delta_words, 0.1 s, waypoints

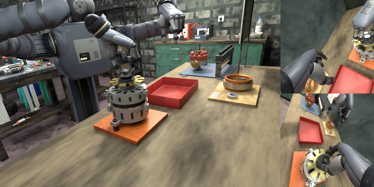R -62 140 573, 0 100 -1, 94 1 33, 27, tips 15 26 124, 23 68 125, 7 68 125, -10 41 66, -22 40 59. L 108 72 709, 0 100 0, -40 0 92, 45, tips 15 -6 125, 15 -87 125, 6 -44 74, -10 -40 66, -21 -39 60. Camera 345, -3 37 93, 100 9 0

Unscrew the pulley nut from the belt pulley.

R right 1 away 1 cw 42 open 1t500500500i501499500m500501500r500499500l501499501 L right 0 tipnear 1t500500500i500500500m500500500r500499500l501500500
